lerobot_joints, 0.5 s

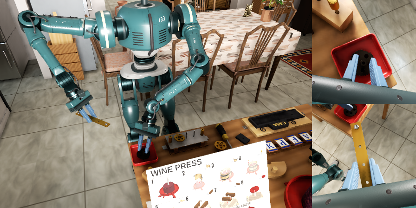R joints 3 105 -42 125 -81 21 -29, 339 -351 147, 35 36 -86, 71 -70 -1, 24. L joints 70 -5 -108 65 53 -45 -129, 505 -145 44, 39 -32 -86, -63 -77 0, 26. Torso joints 438. Base. Camera 1154 -261 816, -76 21 -61, 28 96 -1
{"right_j1.pos": 3.2, "right_j2.pos": 105.0, "right_j3.pos": -41.7, "right_j4.pos": 124.8, "right_j5.pos": -80.5, "right_j6.pos": 21.4, "right_j7.pos": -29.0, "right_grip.pos": 22, "left_j1.pos": 70.2, "left_j2.pos": -4.9, "left_j3.pos": -108.2, "left_j4.pos": 65.2, "left_j5.pos": 53.1, "left_j6.pos": -45.0, "left_j7.pos": -129.3, "left_grip.pos": 23, "t1.pos": 437.8, "forward.pos": 0.0, "left.pos": 0.0, "turn_left.pos": 0.0}

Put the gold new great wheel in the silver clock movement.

{"right_j1.pos": 3.2, "right_j2.pos": 105.1, "right_j3.pos": -41.6, "right_j4.pos": 124.8, "right_j5.pos": -80.6, "right_j6.pos": 21.4, "right_j7.pos": -28.9, "right_grip.pos": 1, "left_j1.pos": 77.0, "left_j2.pos": 0.7, "left_j3.pos": -103.9, "left_j4.pos": 70.6, "left_j5.pos": 57.4, "left_j6.pos": -49.7, "left_j7.pos": -130.1, "left_grip.pos": 31, "t1.pos": 437.8, "forward.pos": 0.1, "left.pos": -0.1, "turn_left.pos": 0.0}
